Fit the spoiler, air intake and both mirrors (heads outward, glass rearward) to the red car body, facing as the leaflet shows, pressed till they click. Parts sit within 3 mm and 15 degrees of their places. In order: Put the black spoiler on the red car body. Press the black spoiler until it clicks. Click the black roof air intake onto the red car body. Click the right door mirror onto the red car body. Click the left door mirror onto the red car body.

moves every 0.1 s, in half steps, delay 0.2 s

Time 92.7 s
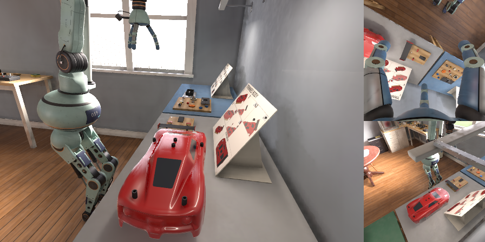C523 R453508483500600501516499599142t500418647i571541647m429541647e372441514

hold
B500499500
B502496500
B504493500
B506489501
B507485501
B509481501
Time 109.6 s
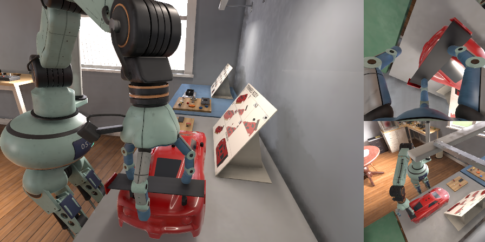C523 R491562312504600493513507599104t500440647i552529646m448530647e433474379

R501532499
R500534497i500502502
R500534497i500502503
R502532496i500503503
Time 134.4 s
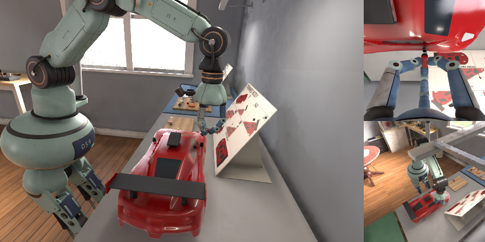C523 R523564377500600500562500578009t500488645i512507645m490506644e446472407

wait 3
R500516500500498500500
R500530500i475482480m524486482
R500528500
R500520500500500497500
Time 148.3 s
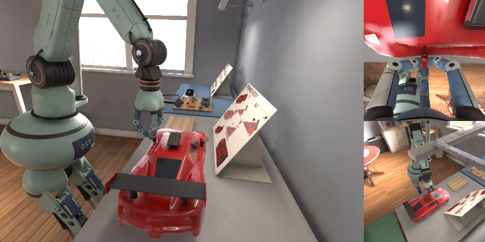C523 R478572384497600501439499421008t500487644i510507645m490506644e422451413

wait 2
Rt500511495i486491491m513492492
R500496500t500501500i499500500m501500500
R500498500t500498500i502501500m498501500
Rt500496500i503502500m497502500
Rt500489500i510505500m490506500
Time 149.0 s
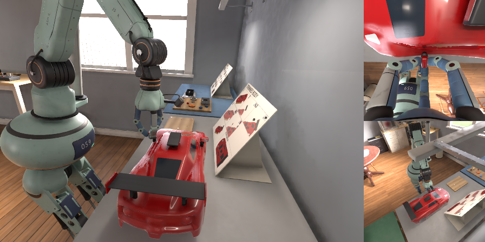C523 R478572384497600501439499421013t500485645i512509645m488508645e422450413

R500494500t500483501i516508501m485508501
R500472500t500487501i512506501m487507501
R497446500t500494501m492504501
R483428502
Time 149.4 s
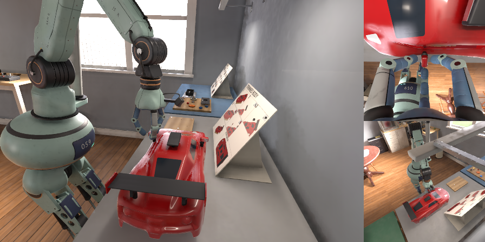C523 R478567384497600501439499421043t500469646i525515646m475515646e420450413

R466422505
R446428507
R435442509t500499500
R437452509
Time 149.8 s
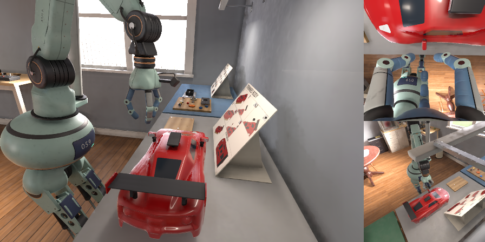C523 R471553385498600501439500421045t500470647i526516646m474515646e408443419

R450466506
R472482502
hold
R500500500
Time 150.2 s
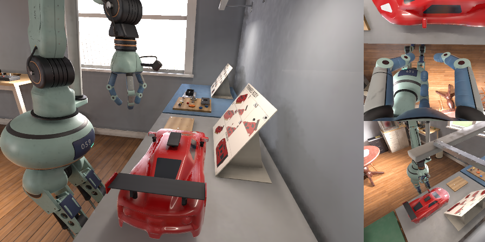C523 R461545386498600501439500421045t500469647i526516646m474515646e397440424

hold
hold
hold
hold
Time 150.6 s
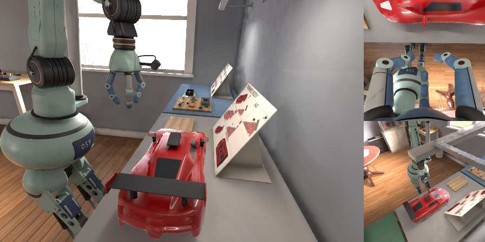C523 R461545386497600501439499421045t500469647i526516646m474515646e397440424

hold
hold
hold
hold
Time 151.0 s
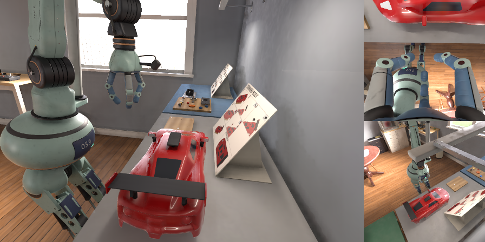C523 R461545386497600501439499421045t500469647i526516646m474515646e397440424

hold
hold
hold
hold
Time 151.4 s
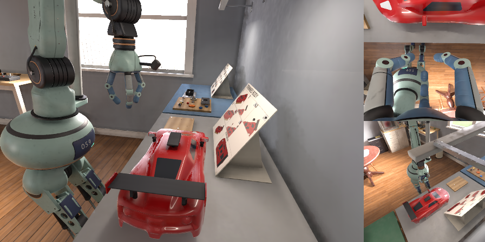C523 R461545386497600501439499421045t500469647i526516646m474515646e397440424

done
